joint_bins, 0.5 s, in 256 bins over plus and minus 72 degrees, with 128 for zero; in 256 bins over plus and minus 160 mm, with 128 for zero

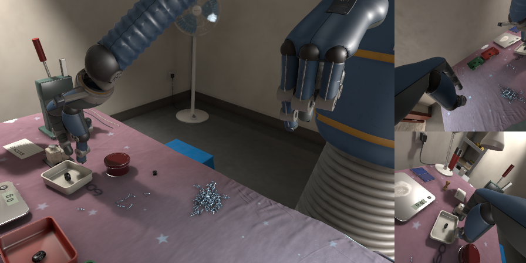R joints 104 -2 -28 65 -19 -36 97, 785 -605 84, -1 -3 -100, 8 -100 3, 15, tips 26 46 198, 28 104 200, 11 70 120, -19 65 107. L joints 136 1 51 112 83 50 -69, 597 -67 314, 0 0 -100, -100 0 0, 11, tips 26 -48 198, 29 -101 200, 11 -70 120, -19 -65 106. Torso joints 255. Camera 1108 131 530, -67 -59 -45, -67 74 3

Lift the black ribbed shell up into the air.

127 129 129 126 127 127 129 25 128 128 128 128 128 128 128 128 128 128 128 128 128 128 128 128 128 128 128 19 128 128 128 128 128 128 128 128 128 128 128 128 128
